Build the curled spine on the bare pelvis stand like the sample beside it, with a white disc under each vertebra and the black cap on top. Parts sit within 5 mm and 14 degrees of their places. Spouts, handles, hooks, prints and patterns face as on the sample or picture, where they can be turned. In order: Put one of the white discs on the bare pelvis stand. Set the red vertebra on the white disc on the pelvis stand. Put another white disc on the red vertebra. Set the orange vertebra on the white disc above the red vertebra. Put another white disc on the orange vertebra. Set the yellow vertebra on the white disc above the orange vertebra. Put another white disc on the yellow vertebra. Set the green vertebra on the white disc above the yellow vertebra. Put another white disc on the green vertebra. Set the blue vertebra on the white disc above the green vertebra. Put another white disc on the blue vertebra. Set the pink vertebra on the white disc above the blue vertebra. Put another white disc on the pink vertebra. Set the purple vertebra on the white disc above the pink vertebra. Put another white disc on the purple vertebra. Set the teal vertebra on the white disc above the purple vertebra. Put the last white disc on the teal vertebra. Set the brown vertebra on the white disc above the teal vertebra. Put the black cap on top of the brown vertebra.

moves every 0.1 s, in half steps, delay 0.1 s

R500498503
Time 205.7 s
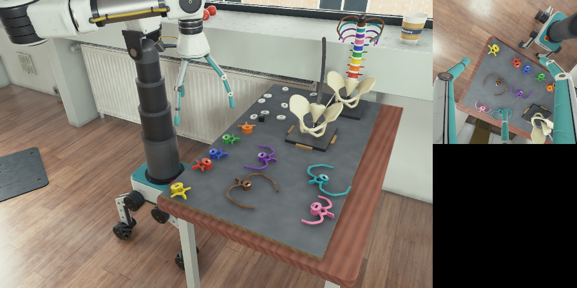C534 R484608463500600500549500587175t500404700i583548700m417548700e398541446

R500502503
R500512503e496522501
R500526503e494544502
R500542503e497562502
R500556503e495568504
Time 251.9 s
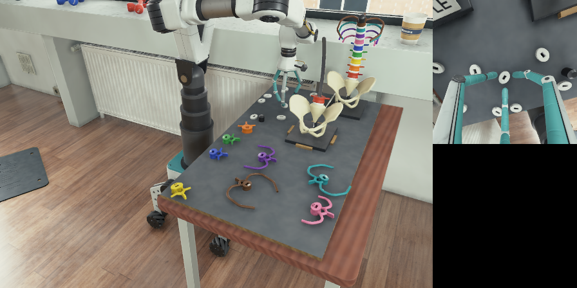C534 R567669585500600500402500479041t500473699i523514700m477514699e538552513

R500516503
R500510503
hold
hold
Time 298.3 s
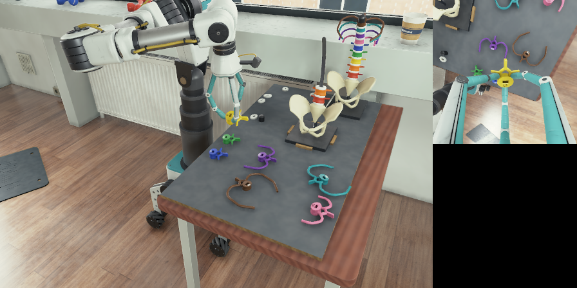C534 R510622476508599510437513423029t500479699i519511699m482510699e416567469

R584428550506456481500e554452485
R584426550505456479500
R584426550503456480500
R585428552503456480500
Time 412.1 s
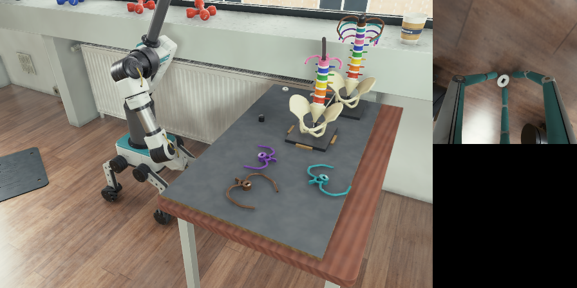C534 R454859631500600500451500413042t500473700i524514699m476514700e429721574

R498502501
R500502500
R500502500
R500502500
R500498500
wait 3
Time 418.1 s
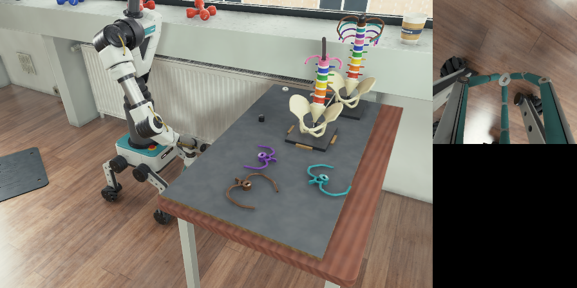C534 R455818631501600499449500414027t500481699i518511700m482510700e420687574

R498448501m504499499e487442517
R497446502e488442514
R498446501e488442514
R497446502e488442514
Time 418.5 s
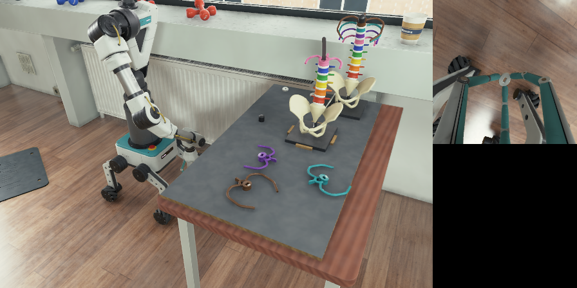C534 R455810631501600499449500414027t500481699i518510700m483510700e418677577

R497446502e488442514
R497446502e489442513
R495446504e489444513
R495450504e491444514
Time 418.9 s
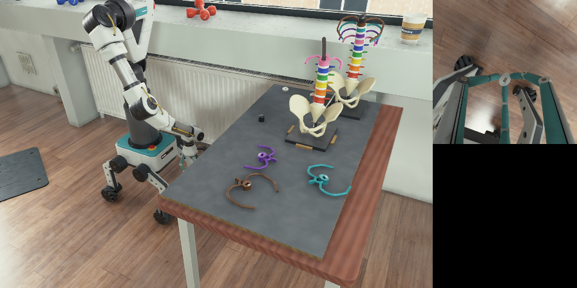C534 R455801631501600499449500414027t500481699i518510700m483511700e416667579

R497448502501500502500e491444514
R495450504m503497499e490446517
R495456504e490446520
R495466504e491456522
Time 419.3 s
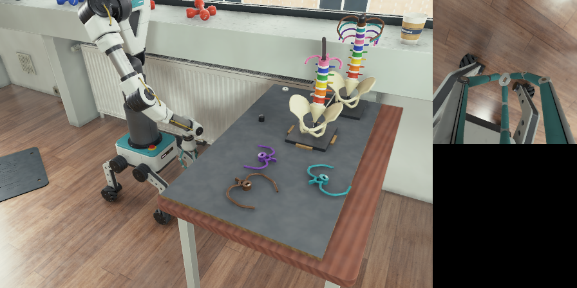C534 R454792631501600500449500414027t500481699i518510700m482510700e414657581

R497478502e495470516
R497488502e496486508
R498494501
hold
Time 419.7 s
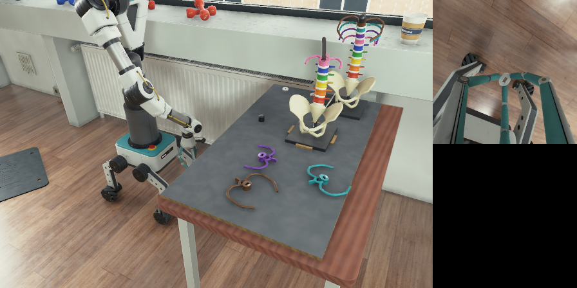C534 R453789632500600500449500414027t500481699i518510700m482510700e413651585

hold
hold
R502488499
R500476497
R504456495
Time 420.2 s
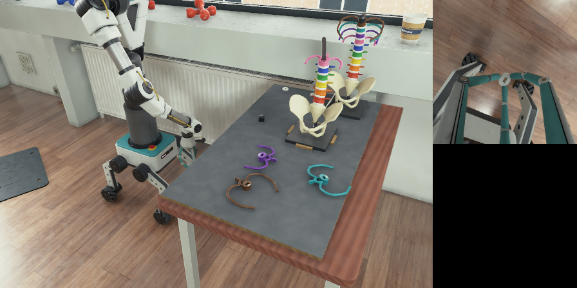C534 R453789632500600500449500414027t500481699i518510700m482510700e413651584

R504436492502500499500
R505408486503500500500
R505386484504500499500
R507370482
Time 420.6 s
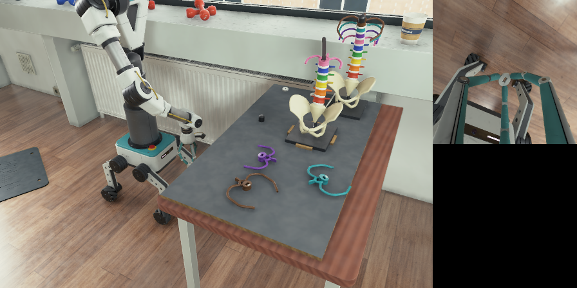C534 R454779630501600501449501414027t500481699i518510700m482510700e413648576

R507362480504500499500
R509358478504500499500
R509356476506500498500
R509356476506500498500
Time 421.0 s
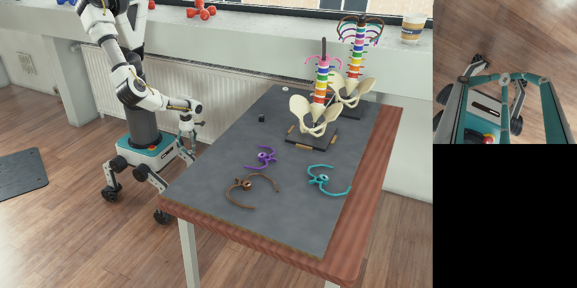C534 R455757627502600503449504414027t500481699i518510700m482510700e412639560

R511358475506500498500
R513358473506500498500
R512358472506500498500
R513358471508500497500
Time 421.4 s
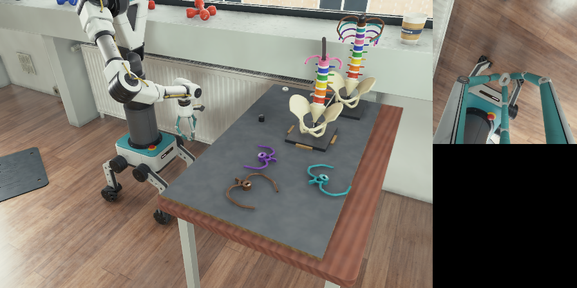C534 R457733623504600507449508414027t500481699i518510700m482510700e410628548

R513358471508500497500
R514360472508500497500
R516360471508500497500e482426449
R515360469508500497500e481424450
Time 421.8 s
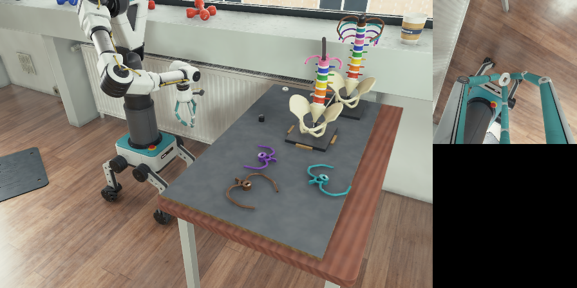C534 R460709618506599512450513415027t500481699i518510700m482510700e407617538

R518358467509500496500
R517360465510500497500
R520360466510500497500
R520362466509500496500
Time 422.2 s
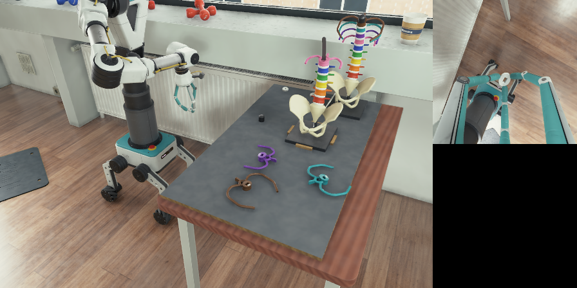C534 R463685612509598517450519416027t500481699i518510700m482510700e403604530

R520362466509500496500
R521362465511500495500
R522362462511500495500
R523362461511500495500e469440478
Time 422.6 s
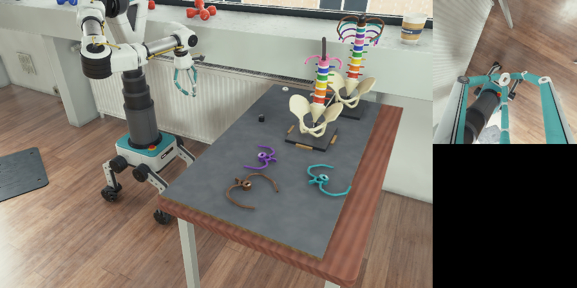C534 R466662606511597522450525417027t500481699i518510700m482510700e398593525

R523364461511500495500e471442481
R526364461512500496500e477446485
R528364460512500496500e479452488
R529364459512500496500
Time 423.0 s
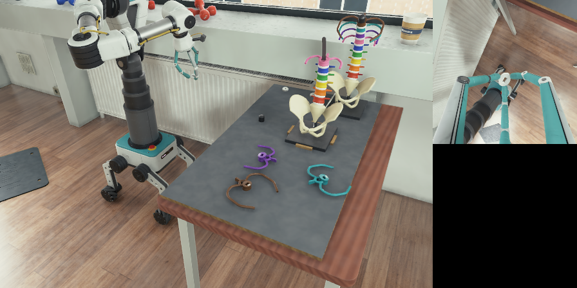C534 R471639599515595529451532419027t500481699i518510700m482510700e394584521

R530366456512500493500
R531366455512500493500
R531368455512500493500
R534368455512500493500
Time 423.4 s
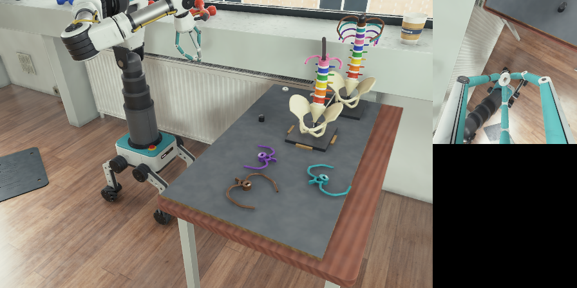C534 R476616592518592536453540421027t500481699i518510700m482510700e392576520

R536370454512500493500
R537372453512502493500
R537376453512502493500e521458505
R537388456511500495500
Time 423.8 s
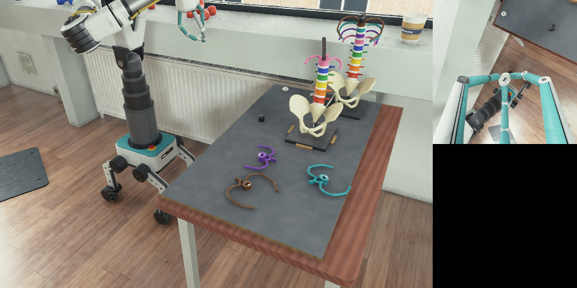C534 R482594584521588543454547425027t500481699i518510700m482510700e395570520

R533400461509500496500
R529418469506500495500
R524434475506502495500
R517454483
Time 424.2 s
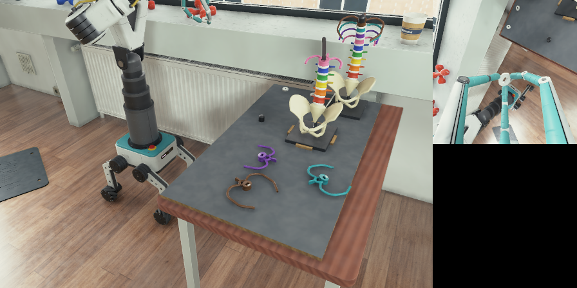C534 R488576577523584548455553428027t500481699i518510700m482510700e400564522

R510470490503500498500
R505484496
hold
hold
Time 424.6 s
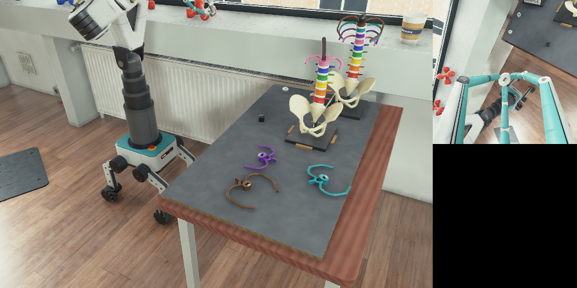C534 R491570574525583550456556430027t500481699i518510700m482510700e402561523

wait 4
R499496506
hold
hold
hold
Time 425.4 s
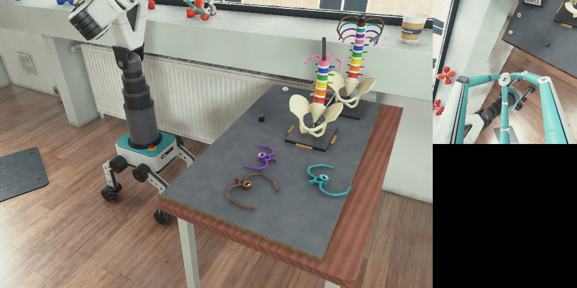C534 R491569574525583550456556430027t500481699i518510700m482510700e402561523

hold
B502500500
B509499500
B520498500
B531497500
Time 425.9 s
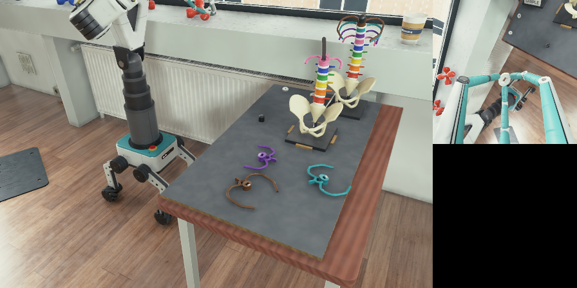C534 R492569574525583550456556429027t500481699i518510700m482510700e404561522

B540496500
B549494500
B556494500
B563493499
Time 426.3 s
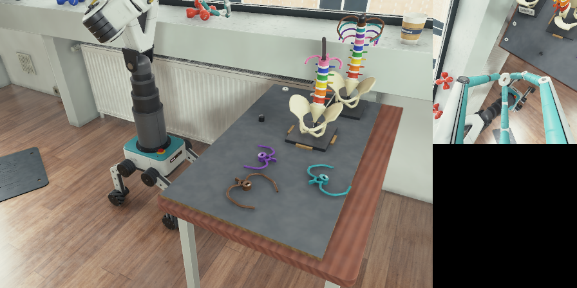C534 R509569561525583550456556429027t500481699i518510700m482510700e421561510

B567493499
B571492500
B572493500
B572493500
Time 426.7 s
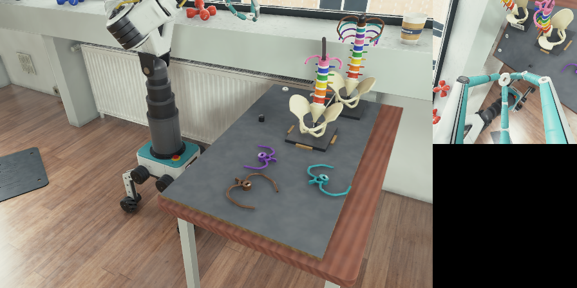C534 R530569547525583550456556430027t500481699i518510700m482510700e438561497

B569493500
B566493500
B561493500
R498498504 B554494500
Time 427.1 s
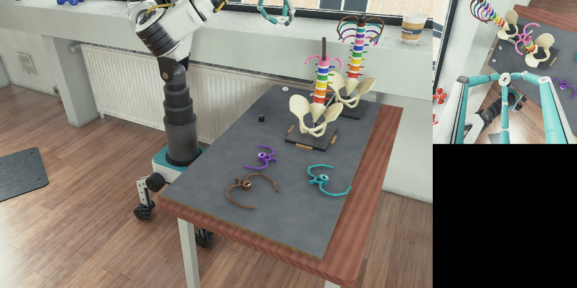C534 R553569530525583550456556430027t500481699i518510700m482510700e462561481

B546495500
B537496500
B528497500
B517498500
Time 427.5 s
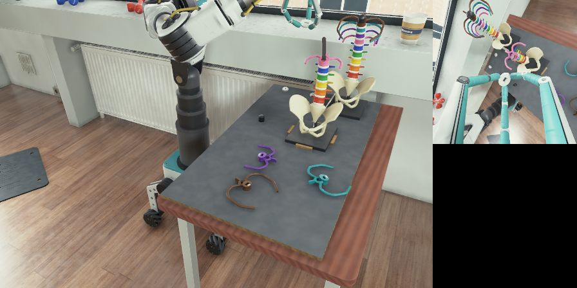C534 R568570520525583550456556430027t500481699i518510700m482510700e478561469

hold
hold
hold
hold
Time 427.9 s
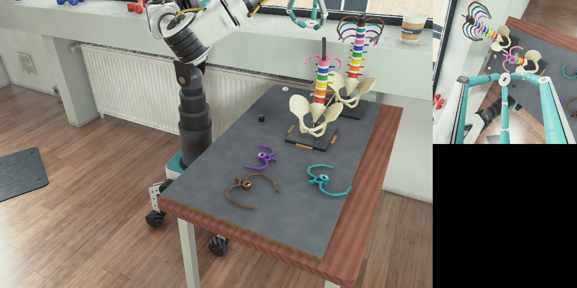C534 R570569518525583550456556430027t500481699i518510700m482510700e482561467

hold
hold
hold
R506502501
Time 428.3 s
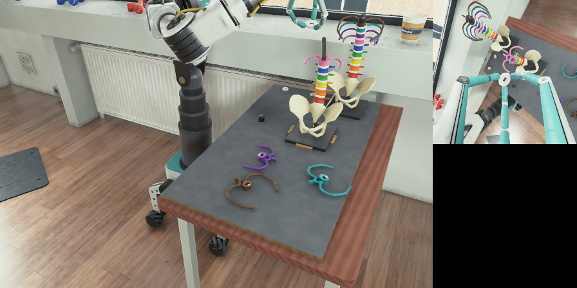C534 R570570518525583550456556430027t500481699i518510700m482510700e482561467

R514506499
R529514499502500499500
R542522499
R546528501500498497500
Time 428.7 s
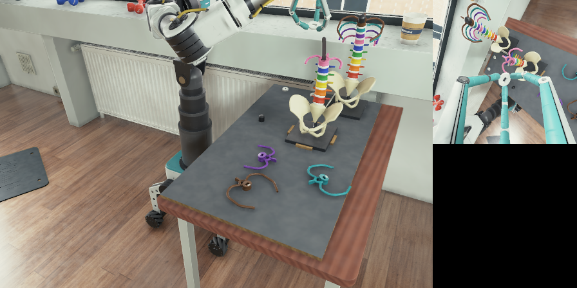C534 R573571518525583550456556430027t500481699i518510700m482510700e483562467

R540528503
R528524507
R514516509
R506508508
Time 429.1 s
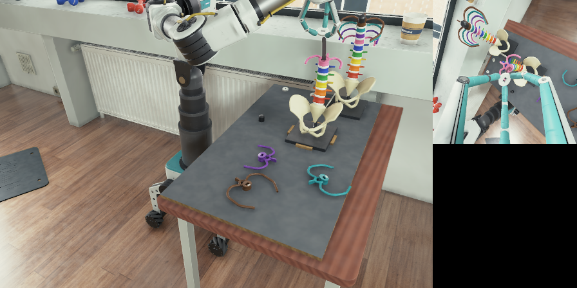C534 R580576518525582551457557430027t500481699i518510700m482510700e487564468

hold
hold
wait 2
R499502506500502500500
R499504506
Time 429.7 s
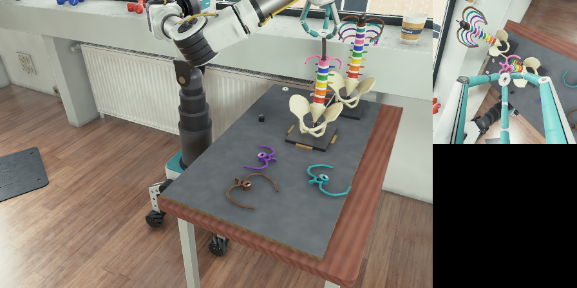C534 R580577518526582551457557430027t500481699i518510700m482510700e487564469

R502508506
R503508508
R504508509
R503508510
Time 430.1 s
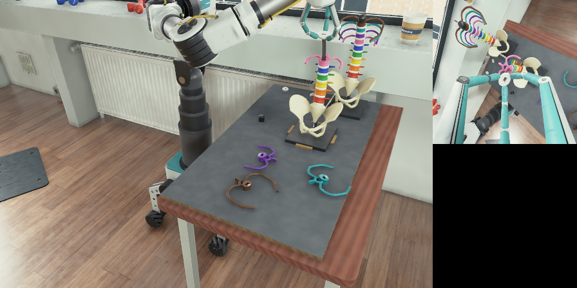C534 R581579519526582551457557430027t500481699i518510700m482510700e487565468

R503508510
R503508510
R503508510
R503508510
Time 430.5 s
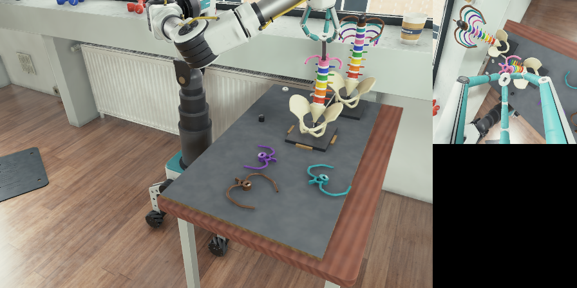C534 R581580520526582551457557430027t500481699i518510700m482510700e487566469

hold
hold
hold
hold
R502506509496500501500
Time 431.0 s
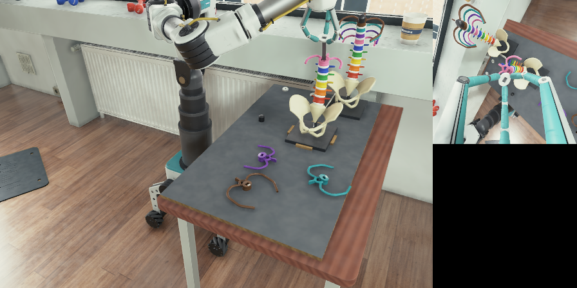C534 R582581521526582551457557430027t500481699i518510700m482510700e488567469

R505514514492500503500
R508524521489500505500
R512530526488500507500
R514540529484500509500
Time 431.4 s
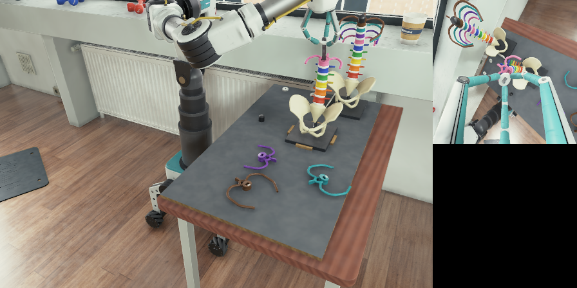C534 R583584522524585547456553428027t500481699i518510700m482510700e489566469

R515546531483500510500
R515548531480500510500
R513546528482500509500
R509538523483500507500
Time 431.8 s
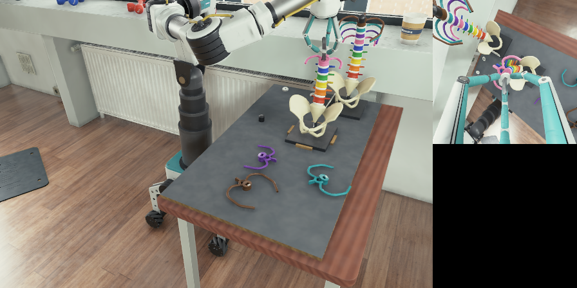C534 R585593526519590538453543423027t500481699i518511700m482510700e495566472

R506532518488500507500
R505524514492500506500
R503516510495502504500
R502508506497500502500
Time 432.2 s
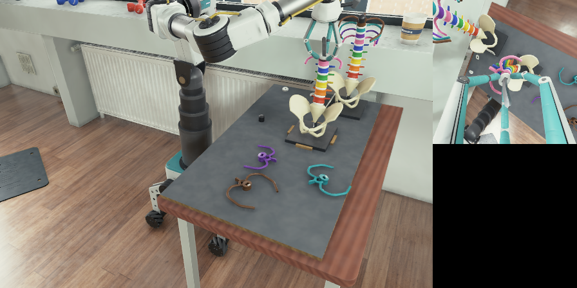C534 R586599528516593532451535420027t500481699i518510700m482510700e499565474

R499502506
hold
hold
Rt500501499i498499499m502499499
R500498503t500501500i500500501m500500501
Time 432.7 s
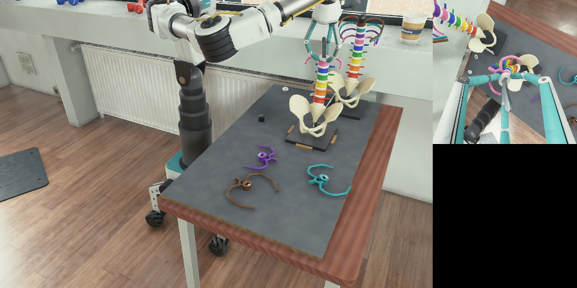C534 R586600529515594531451534420027t500481699i518510700m482510700e500565474

Rt500499500i501501500m499500500
Rt500498500i501501500m499501500
Rt500497500i502501499m498501499
Rt500497500i503501500m497502500
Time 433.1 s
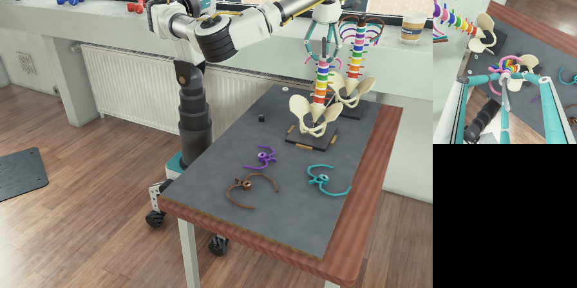C534 R586600529515594531451534420030t500479699i519511700m481511700e500565474

Rt500496500i503501500m497502500
hold
hold
hold
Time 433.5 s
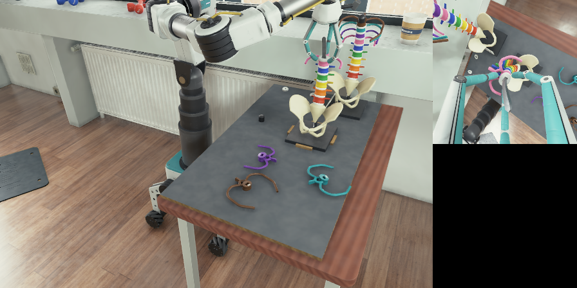C534 R586600529515594531451534420038t500474699i522513700m478513700e500565474

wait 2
R497488502
R493480498
R485474496498502501500
R472480496497504502500
R455498496495506504500
